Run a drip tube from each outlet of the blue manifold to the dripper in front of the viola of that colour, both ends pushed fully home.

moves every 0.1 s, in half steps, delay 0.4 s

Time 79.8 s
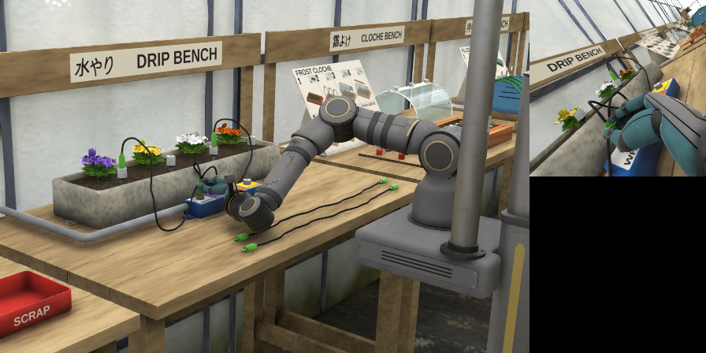C515 R463629691409505540540491591006t517533603i522551607m507552607e542585689

hold
R498512499
R499500502t499523488i494478491m496480490
R499492502t499522489m497481491
R500484503i494481492
Rt499523489i492483493
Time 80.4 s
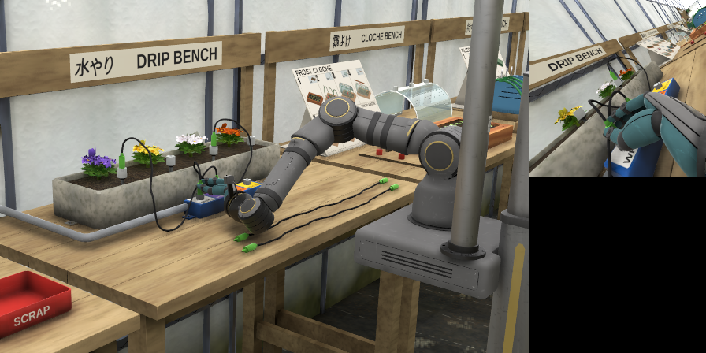C515 R463629690409506540540490591006t518534603i522552607m508553607e542585689

Rt500524489
R500490500i494485494m496484492
hold
hold
R498496499t501522491i494488495m495487494
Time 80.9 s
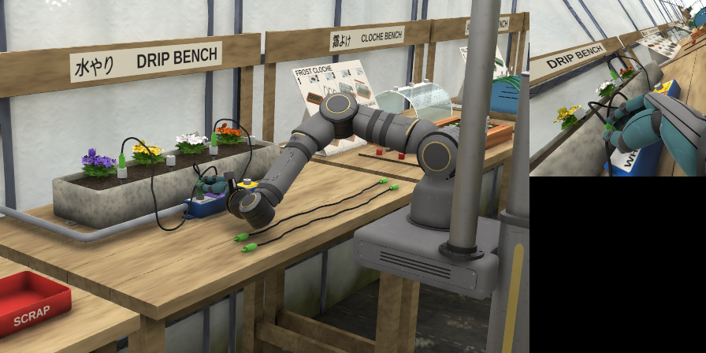C515 R463628691409509539539492592006t515530604i523547606m509550606e543583690

R498500499t500511496i495497498m496494496
Rt499497500i497508500m499504499
R500502500t500492501i499511500m500507499
Rt500490501i499510499m500507499
Rt500493500i499508498
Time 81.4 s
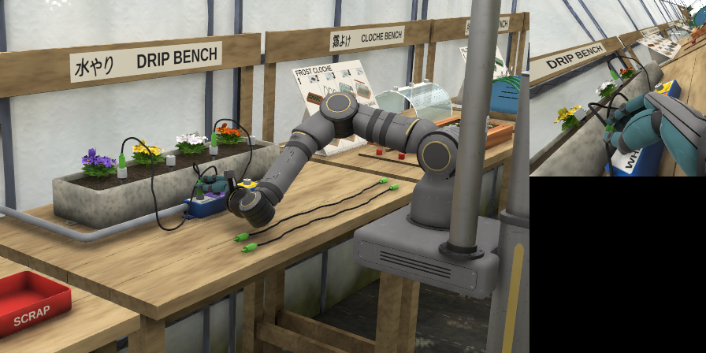C515 R463627691409509539539492592007t513529604i522547606m505550606e543583690

Rt500497500i499506499m500502500
hold
hold
Ri500501500
R514494495t500501500
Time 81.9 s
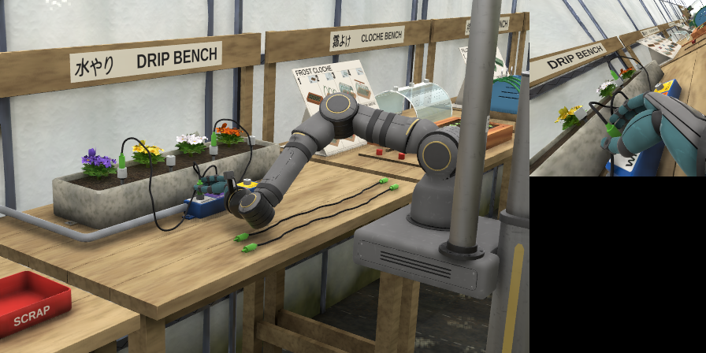C515 R463627691408508539539492592025t513521605i520558604m506558605e543583690

R536484482501498496500i501500501
R539474472504490485500i501499501
R509470469507476465500i501497501
R479474471509466449500i500497500e530440513
R475482473512460439500
R488488476513456437500
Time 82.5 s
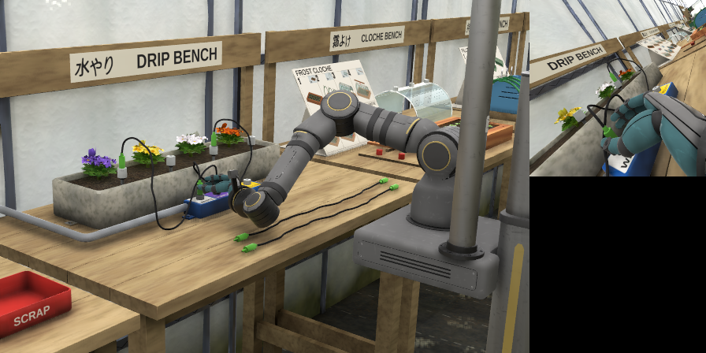C515 R466626689408510539538491592026t513521605i520561605m506558605e544582691

R497490475513456437500
R500490474512456436500
R498490473512458436500
R503490470512458436500
R513492460512458436500e536458492
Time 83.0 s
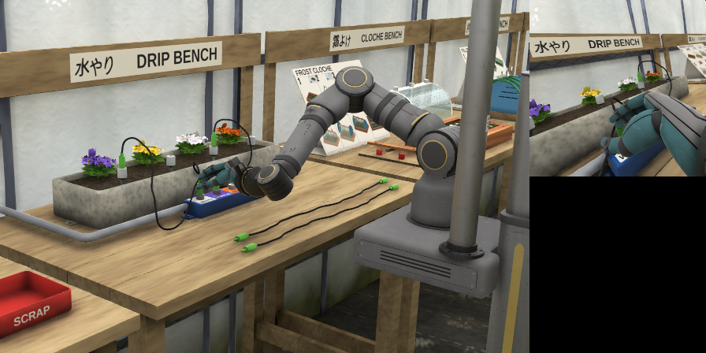C515 R464623681414550513499472596024t513521605i520558605m506558605e553565694

R534492443512456436500e533462490
R559492420512456436500e531462483
R580492403513456437500e526464477
R589494394513458437500e514474475
R583502405511462443500e499488482
